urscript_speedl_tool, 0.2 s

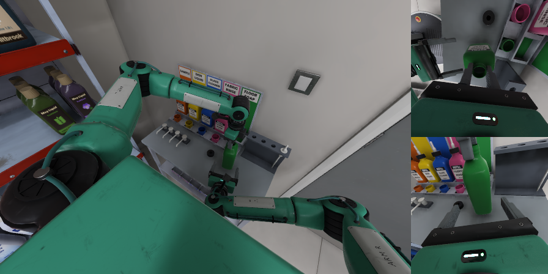R 98 626 335, 30 29 91, 95 0 -31, 100. L 123 534 410, 1 100 0, 54 0 84, 31. Base. Camera 736, 0 76 65, 100 0 0

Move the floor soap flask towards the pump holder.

speedl(in_tool([0.000, 0.000, 0.000, 0.00, 0.00, 0.00]), a=5) # right
rq_move(23) # right
speedl(in_tool([0.001, 0.001, 0.102, -0.01, 0.05, -0.04]), a=5) # left
rq_move(196) # left
set_base([0.000, 0.000, 0.00])
